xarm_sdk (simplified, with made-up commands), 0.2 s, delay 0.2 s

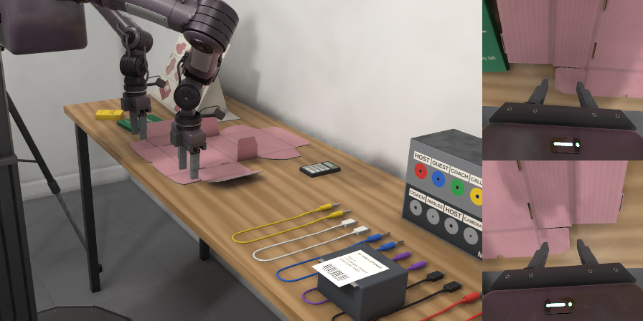R 349 -171 835, 0 5 -100, -1 -100 -5, 56. L 353 165 836, 0 -6 -100, -1 -100 6, 56. Base. Camera -319 -1491 1446, 50 79 -37, 85 -53 1
right.set_servo_cartesian([349.3, -170.8, 835.4, -177.1, -0.1, -0.6])
right.set_gripper_position(435)
left.set_servo_cartesian([352.9, 164.9, 835.8, 176.8, -0.2, -0.4])
left.set_gripper_position(434)
base.move(0.0, 0.0, 0.0)

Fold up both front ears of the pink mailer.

right.set_servo_cartesian([350.0, -170.7, 835.3, -177.1, -0.1, -0.6])
left.set_servo_cartesian([354.3, 163.9, 835.3, 176.8, -0.2, -0.4])
base.move(-0.1, 0.0, 0.0)
